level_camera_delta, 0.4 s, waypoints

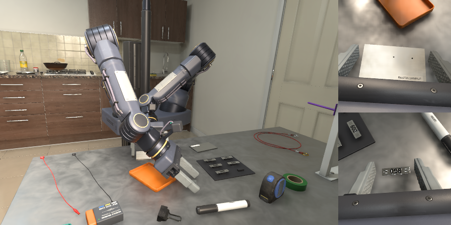R 84 323 488, 76 64 -9, -12 0 -99, 61. L -54 326 649, 12 64 -76, -99 0 -16, 110. Camera 342, 1 26 97, 100 -4 0

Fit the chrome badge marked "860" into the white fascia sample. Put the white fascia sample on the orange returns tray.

R501501500500500500460 L500501500500500500460
